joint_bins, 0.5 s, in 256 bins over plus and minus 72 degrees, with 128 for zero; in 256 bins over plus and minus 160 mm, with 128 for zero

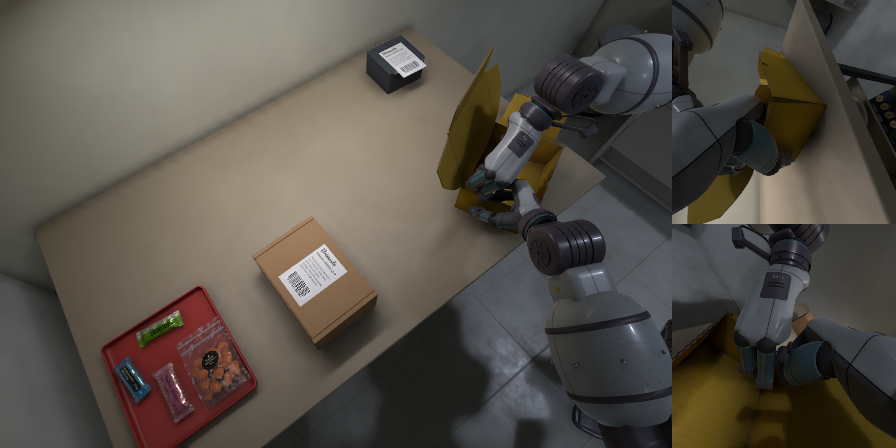R joints 70 38 -50 95 71 -55 -48, 784 -80 77, 37 5 -93, 16 98 12, 0, tips 46 82 123, 30 56 78, 7 50 80. L joints 64 29 -56 101 48 -44 -56, 757 -60 39, 69 -9 -71, 10 99 -3, 6, tips 23 -47 152, 30 -73 153, 5 -73 153. Torso joints 469. Base. Camera 846 435 776, 22 -40 -89, -91 -41 -4

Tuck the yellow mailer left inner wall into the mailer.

132 132 131 136 131 121 133 0 128 128 128 127 129 127 128 128 128 128 128 128 129 127 128 129 0 128 128 128 128 128 128 128 128 128 129 128 128 128
